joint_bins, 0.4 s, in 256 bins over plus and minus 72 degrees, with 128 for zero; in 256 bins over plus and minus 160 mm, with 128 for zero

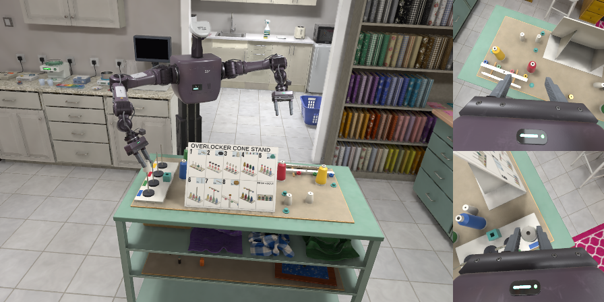R joints 95 71 -103 68 -57 25 -126, 591 -474 1003, 41 34 -85, 64 -77 0, 33. L joints 114 65 -99 101 -68 -1 -67, 603 296 1160, 56 -14 -82, -26 -97 0, 71. Torso joints 779. Base. Camera 1993 -766 1808, -79 41 -46, 44 90 4

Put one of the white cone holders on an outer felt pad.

113 124 127 123 143 130 129 63 128 128 128 128 128 128 128 165 128 128 128 128
